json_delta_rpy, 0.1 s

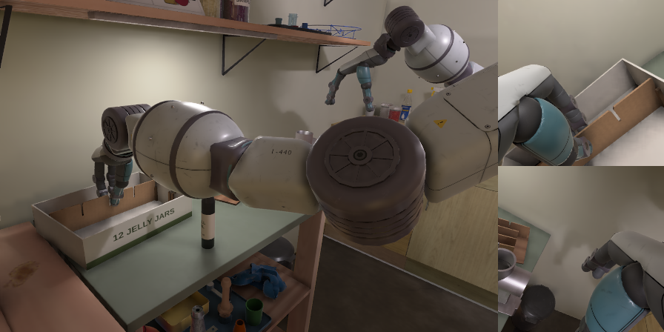R 698 -59 273, 0 0 -100, 100 0 0, 119, tips 21 -14 152, 30 130 154, 6 130 155. L 892 626 59, 14 6 -99, -99 -8 -15, 0, tips 22 -45 153, 30 -65 154, 7 -62 154. Base. Camera 159 853 408, 69 -64 -34, -66 -75 5

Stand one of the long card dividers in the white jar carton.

{}
